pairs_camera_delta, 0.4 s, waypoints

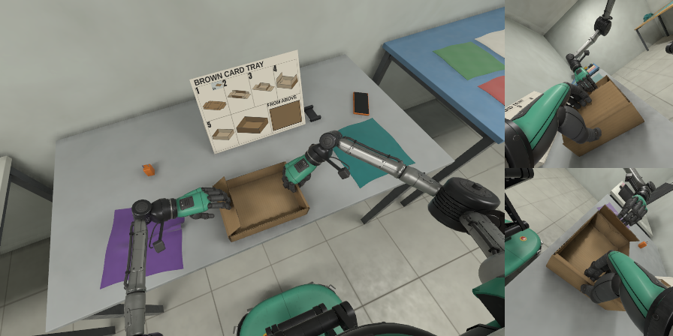R 152 69 828, 5 51 86, -90 39 -18, 4, tips 16 34 124, 22 54 125, 5 52 125, -12 51 122, -27 51 108. L -106 137 747, 55 29 78, -78 52 36, 56, tips 15 -11 125, 21 -82 125, 4 -82 125, -12 -83 122, -27 -85 109. Base. Camera 1601, -4 -51 -86

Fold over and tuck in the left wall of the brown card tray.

R: position x=+0 y=+0 z=+0 grip=-4 thumb thumb_x=+0 thumb_y=+28 thumb_z=-12 index index_x=-2 index_y=-15 index_z=-7 middle middle_x=+0 middle_y=-10 middle_z=-5 ring ring_x=+0 ring_y=-4 ring_z=-2 little little_x=+0 little_y=-1 little_z=+0 | L: position x=+3 y=+0 z=+2 rotation rx=+0.0 ry=-0.1 rz=+0.0 grip=+1 thumb thumb_x=+0 thumb_y=+0 thumb_z=+0 index index_x=+0 index_y=-1 index_z=+0 middle middle_x=+0 middle_y=+0 middle_z=+0 ring ring_x=+0 ring_y=+1 ring_z=+0 little little_x=+0 little_y=+0 little_z=+0
